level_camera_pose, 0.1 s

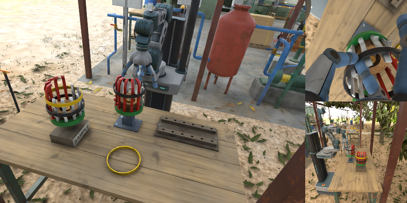R -26 465 876, -4 100 -9, -43 -10 -90, 0, tips 0 -8 156, 97 0 155, 0 9 157, -97 0 156. Base. Camera 714, 6 56 83, 99 -10 0
R494616469496600491457490410000t500500500i500500500m500500500r500500500 B500500500

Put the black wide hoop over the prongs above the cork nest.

R494619469496600491457490410000t500514491i501500500m500474481r499500500
